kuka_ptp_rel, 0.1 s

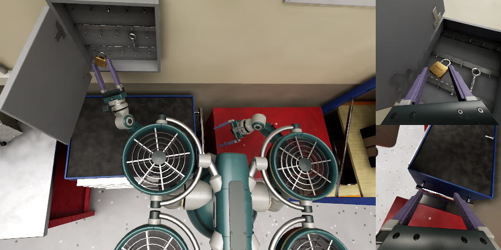R joints 60 36 -51 109 93 -87 136, 305 -29 1099, -10 56 -82, 95 30 9, 80. L joints 51 9 43 101 38 -38 161, 460 483 1426, 77 36 53, 10 -88 46, 53. Torso joints 666. Camera 13 226 2138, 31 -9 -95, 3 -99 10

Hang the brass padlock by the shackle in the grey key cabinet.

R: PTP_REL {A1 0.11, A2 -0.03, A3 0.04, A4 -0.03, A5 0.08, A6 -0.08, A7 0.06}
L: PTP_REL {A1 1.32, A2 -0.20, A3 0.06, A4 -0.86, A5 -0.45, A6 -0.07, A7 -0.47}
L: GRIP(42.5)
